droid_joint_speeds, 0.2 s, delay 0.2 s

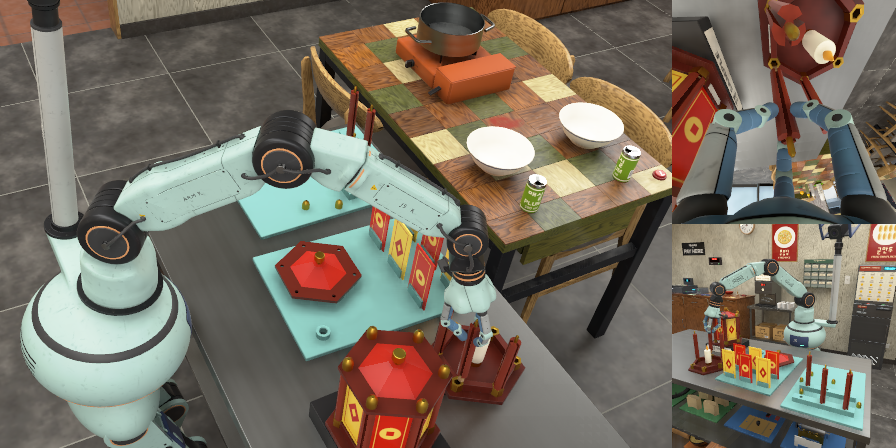R joints 36 45 68 -4 50 -1, 536 -422 1011, 13 -21 -97, 83 -51 22, 18, tips 0 -16 146, 15 8 146, -16 9 146. Torso joints 312. Base. Camera -237 -1070 2186, 40 60 -69, 87 -49 8

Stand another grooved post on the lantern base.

[-0.02, 0.00, 0.08, -0.04, -0.07, 0.14, 0.97, 0.000, 0.000, 0.000, 0.000, 0.000, 0.000, 0.000, 0.000, 0.000, 0.000, 0.000, 0.000, 0.00]
